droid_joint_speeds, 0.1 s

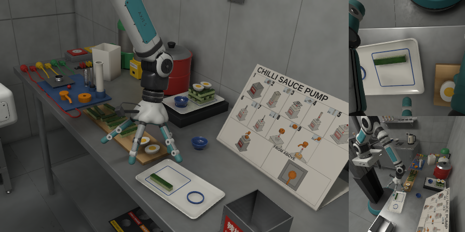R joints 16 46 107 -18 42 -27, 471 -174 97, -28 -14 -95, 86 41 -31, 158, tips 0 -90 147, 114 -37 128, 53 72 147, -53 73 146, -112 -37 130. Torso joints 815. Camera -75 -787 672, 64 60 -48, 70 -71 5

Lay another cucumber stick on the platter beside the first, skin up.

[-0.39, -0.05, 0.02, -0.24, -0.05, -0.39, 0.00, 0.000, 0.000, 0.000, 0.000, 0.000, 0.000, 0.000, 0.000, 0.000, 0.000, 0.000, 0.000, 0.000, 0.000, 0.000, 0.000]
